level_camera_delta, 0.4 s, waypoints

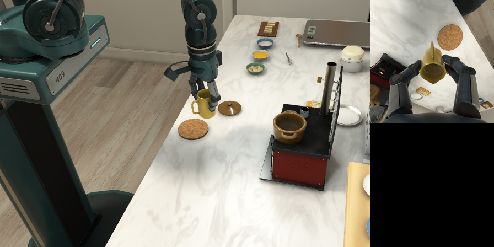R -5 535 724, 0 100 0, -47 0 88, 33, tips 0 -24 122, 10 23 123, -10 24 123. Camera 1436, -6 63 77, 99 10 0

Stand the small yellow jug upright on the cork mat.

R460543541501520500485t500514496i500490498m500490498
